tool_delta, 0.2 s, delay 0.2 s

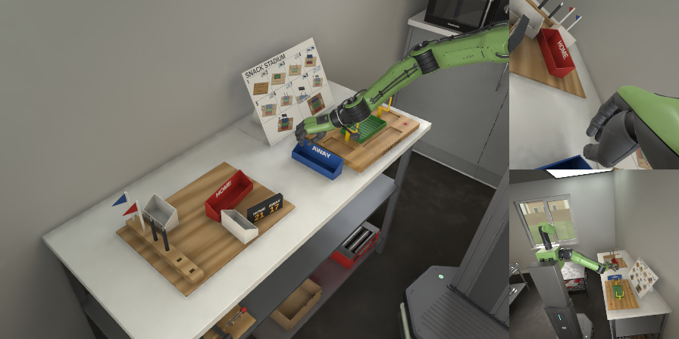R 176 949 1248, -27 92 29, -96 -26 -9, 12, tips 15 34 124, 21 60 125, 4 61 125, -13 62 121. Base. Camera 1917, 0 65 76, 100 0 0

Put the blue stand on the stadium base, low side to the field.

R487503507505506534501t500500500i500500501m500501499r500500500 B500500500
